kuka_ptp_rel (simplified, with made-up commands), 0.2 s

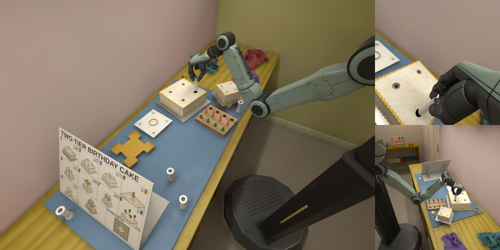R joints -24 31 106 10 -99 -11, 626 306 200, 2 2 -100, 77 64 3, 6, tips 20 43 148, 32 70 150, 8 66 149, -13 51 67. Torso joints 618. Base. Camera -168 654 790, 62 -23 -75, -35 -94 -1

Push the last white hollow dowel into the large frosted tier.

PTP_REL {A1 -0.04, A2 -1.03, A3 0.45, A4 -0.15, A5 1.40, A6 -0.29}
GRIP(0.0)
